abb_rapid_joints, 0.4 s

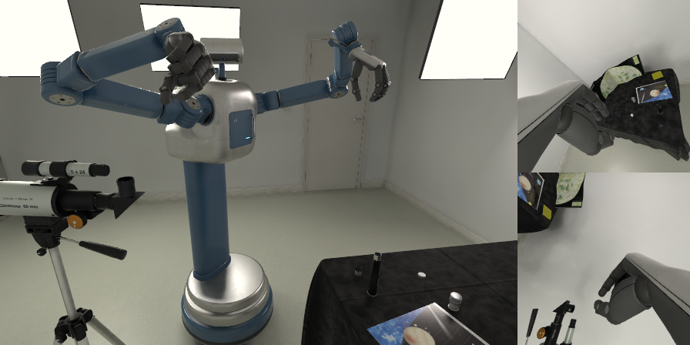R joints 41 108 -14 125 60 -72 1, 562 -678 732, 23 -78 -58, 97 22 8, 2, tips 22 47 175, 23 78 176, 9 62 105, -14 57 93, -31 55 84. L joints 102 35 -66 99 73 -98 54, 746 112 698, 0 0 -100, -100 10 -1, 36, tips 22 -40 175, 30 -97 177, 5 -99 177, -17 -102 173, -39 -106 155. Torso joints 497. Camera 1096 -1064 765, -58 75 -32, 80 60 -1
T_ROB_R: MoveAbsJ [41.2,108.2,-14.0,124.7,60.5,-72.0,1.2], vmax, fine, tool0;
T_ROB_R: g_MoveTo 1.5;
T_ROB_R: Set_thumb [22.0,47.2,175.3];
T_ROB_R: Set_index [23.2,78.3,176.3];
T_ROB_R: Set_middle [8.7,61.7,104.6];
T_ROB_R: Set_ring [-14.2,57.0,93.3];
T_ROB_R: Set_little [-30.5,55.4,83.9];
T_ROB_L: MoveAbsJ [102.2,34.9,-66.3,99.5,72.8,-98.2,54.4], vmax, fine, tool0;
T_ROB_L: g_MoveTo 36.4;
T_ROB_L: Set_thumb [22.3,-40.3,175.0];
T_ROB_L: Set_index [30.1,-96.7,177.3];
T_ROB_L: Set_middle [5.5,-99.3,177.2];
T_ROB_L: Set_ring [-17.5,-102.5,172.6];
T_ROB_L: Set_little [-38.9,-105.7,155.2];
Set_torso [497.5];

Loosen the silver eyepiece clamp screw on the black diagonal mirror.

T_ROB_R: MoveAbsJ [48.2,114.2,-29.6,129.7,46.5,-62.0,2.0], vmax, fine, tool0;
T_ROB_R: g_MoveTo 0.0;
T_ROB_R: Set_thumb [21.5,49.7,175.8];
T_ROB_R: Set_index [22.9,80.6,177.6];
T_ROB_R: Set_middle [8.6,62.2,105.8];
T_ROB_R: Set_ring [-14.1,57.3,93.0];
T_ROB_R: Set_little [-29.4,55.4,84.9];
T_ROB_L: MoveAbsJ [100.7,37.7,-65.5,104.4,73.9,-98.4,55.1], vmax, fine, tool0;
T_ROB_L: g_MoveTo 49.7;
T_ROB_L: Set_thumb [21.5,-31.6,176.2];
T_ROB_L: Set_index [30.1,-101.7,178.0];
T_ROB_L: Set_middle [5.5,-101.9,177.5];
T_ROB_L: Set_ring [-17.6,-102.6,172.6];
T_ROB_L: Set_little [-38.8,-105.5,155.2];
